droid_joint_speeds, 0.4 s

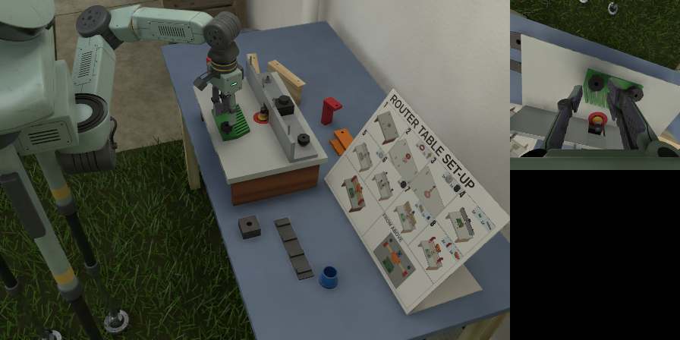R joints -83 104 69 122 67 99 118, 580 116 200, 1 0 -100, -30 95 0, 42. Torso joints 611. Base. Camera 344 -894 1030, 21 67 -71, 96 -29 1

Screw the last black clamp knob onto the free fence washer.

[0.13, 0.16, 0.02, -0.14, -0.14, -0.05, -0.57, 0.65, 0.000, 0.000, 0.000, 0.000]
